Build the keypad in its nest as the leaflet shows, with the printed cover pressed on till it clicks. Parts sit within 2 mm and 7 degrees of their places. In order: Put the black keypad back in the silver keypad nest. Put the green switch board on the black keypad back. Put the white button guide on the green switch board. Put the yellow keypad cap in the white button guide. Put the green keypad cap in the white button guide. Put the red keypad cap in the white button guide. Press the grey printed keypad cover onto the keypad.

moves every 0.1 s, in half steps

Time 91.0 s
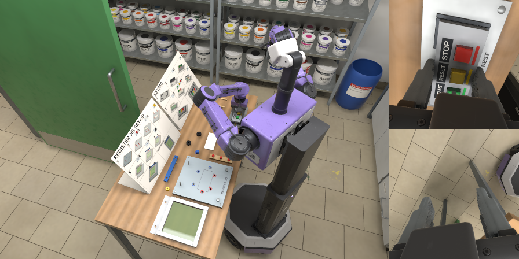C551 R619799637500600500540500408062e606707564 L555825541500600500595500468053e502732488

L500524500
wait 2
L500512500
L500504500499500497515
L500502500
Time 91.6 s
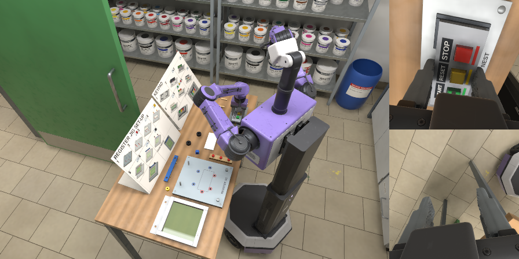C551 R619800638500600500540500408062e606707564 L555826541500600500595500468067e502732488

hold
hold
L499492497
L499472497e494490495
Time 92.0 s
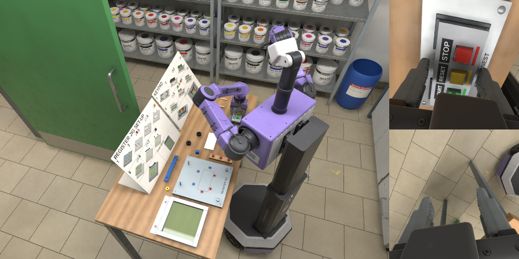C551 R619799638500600500540500408062e606707564 L555825541501600500595499468068e502732488

L501450498e492476489
L503422495e491458482
L507404486e492444476
L512396470e493436470
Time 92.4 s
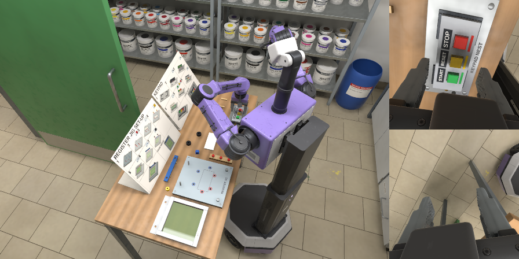C551 R619800638500600500540500408062e606707564 L555814540501600500595499468068e500727486

L520400454e493434468
L526414442e494440466
L527434440e497448470
L520458454e497466479
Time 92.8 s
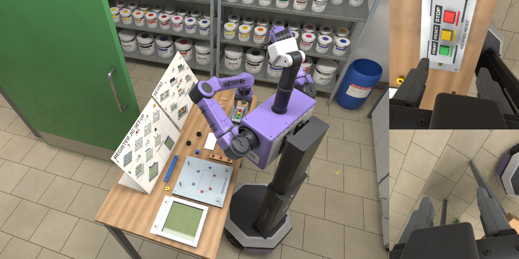C551 R619800638500600500540500408062e606707564 L559801532501600500595499468068e499718481

L511478472
hold
hold
hold
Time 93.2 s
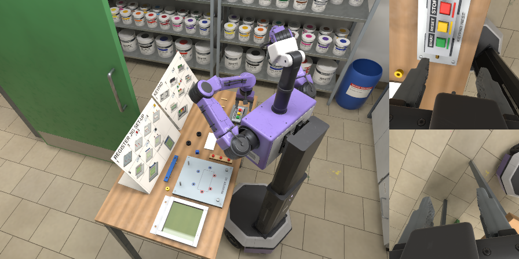C551 R619800638500600500540500408062e606707564 L560799530501600500595499468068e499715479

hold
hold
hold
hold
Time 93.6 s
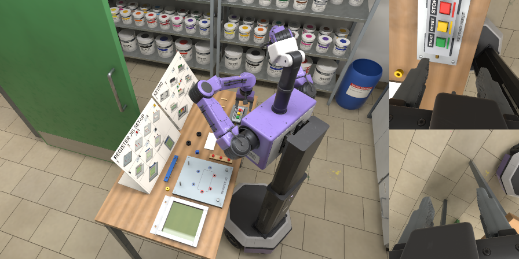C551 R619800638500600500540500408062e606707564 L560799530501600500595499468068e499715479

hold
hold
hold
hold
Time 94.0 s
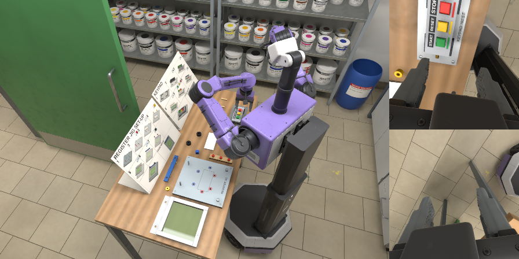C551 R619800638500600500540500408062e606707564 L560799530501600500595499468068e499715479

done
